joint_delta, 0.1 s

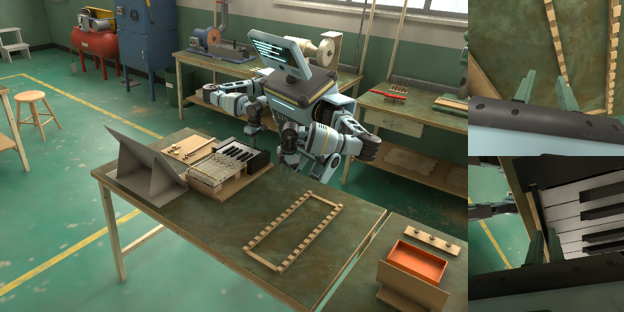R joints 113 22 -91 132 -94 90 4, 305 -52 95, 0 0 -100, 96 27 0, 10. L joints 120 69 -85 114 95 -98 32, 442 357 172, 0 0 -100, 24 97 0, 37. Torso joints 411. Base. Camera 1375 1306 1032, -49 -71 -50, -83 56 1

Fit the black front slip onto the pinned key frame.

R500500500500500500500513 B500500500
